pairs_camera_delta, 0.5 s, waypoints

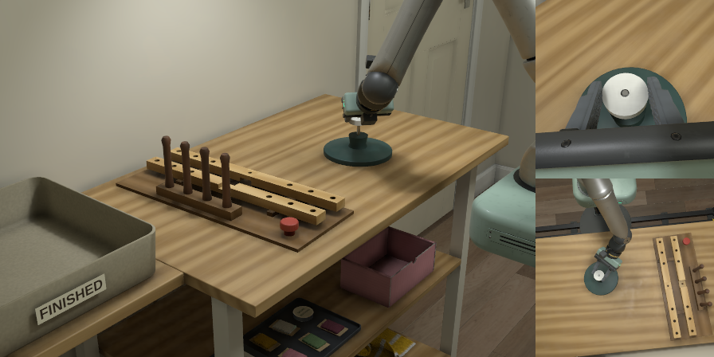R 222 -151 1761, -8 21 98, 99 -6 9, 47. Base. Camera 687, -2 -91 -41

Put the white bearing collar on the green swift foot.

position x=+0 y=+1 z=+2 rotation rx=-0.3 ry=+1.8 rz=+0.5 grip=-10 | base forward=+0 left=+0 turn_left=+0.0
